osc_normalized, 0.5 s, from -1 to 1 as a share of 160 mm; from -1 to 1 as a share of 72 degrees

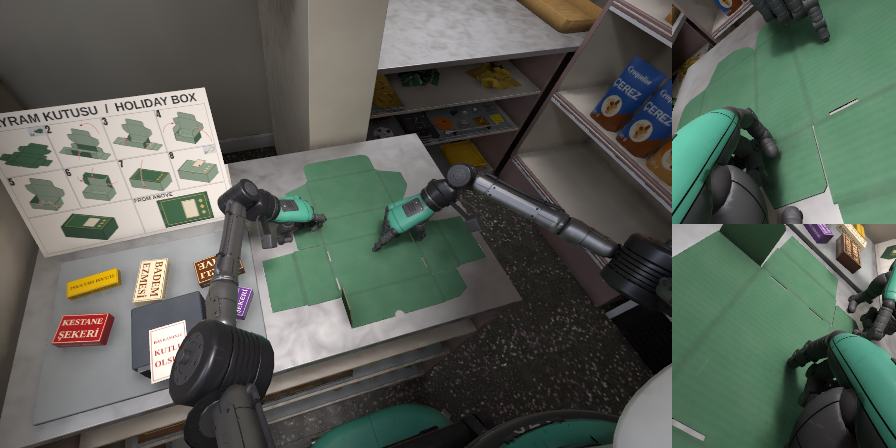R 513 -98 12, 1 2 -100, 0 100 2, 73, tips 15 -15 121, 15 101 125, 6 43 75, -10 40 66, -21 39 60. L 599 113 -1, 1 -8 -100, -17 98 -8, 30, tips 16 -15 107, 16 -78 108, 6 -44 75, -10 -40 66, -22 -40 60. Base. Camera 148 205 696, 54 -21 -81, -29 -95 5

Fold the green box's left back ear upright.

[0.000, 0.000, 0.000, 0.000, 0.000, 0.000, -0.20, 0.000, 0.000, 0.000, 0.000, 0.000, 0.000, 0.000, 0.000, 0.000, 0.000, 0.000, 0.000, 0.000, 0.000, 0.000, -0.003, -0.079, -0.009, 0.000, -0.002, 0.007, 0.36, 0.006, 0.000, 0.000, 0.000, 0.000, 0.000, 0.000, 0.000, 0.000, 0.000, 0.000, 0.000, 0.000, 0.000, 0.000, 0.000, 0.000, 0.000]
